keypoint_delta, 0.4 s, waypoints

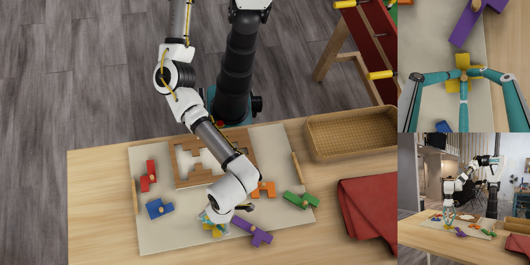R 90 1161 282, 0 100 0, -49 0 -87, 11, tips 0 -11 200, 10 6 201, -10 6 201. Base. Camera 1199, 3 89 46, 100 -3 0

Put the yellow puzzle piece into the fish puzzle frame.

R500500500503500504498500496t500519492i476486488m526486487 B500500500
